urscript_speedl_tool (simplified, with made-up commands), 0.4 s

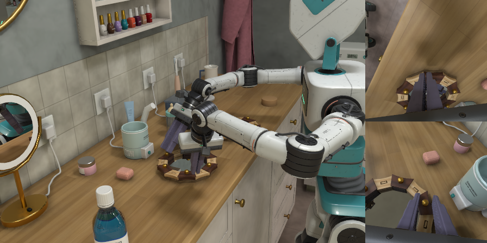R -91 651 1286, -54 76 -36, -55 0 83, 29. L 11 640 1099, -13 91 40, -97 -4 -23, 4. Base. Camera 715, -2 39 92, 100 5 0

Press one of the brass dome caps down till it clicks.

right: speedl(in_tool([-0.119, 0.032, -0.174, 0.00, 0.00, 0.00]), a=5)
right: rq_move(198)
left: speedl(in_tool([-0.075, 0.027, 0.003, 0.10, 0.60, 0.23]), a=5)
left: rq_move(241)
set_base([0.000, 0.000, 0.000])
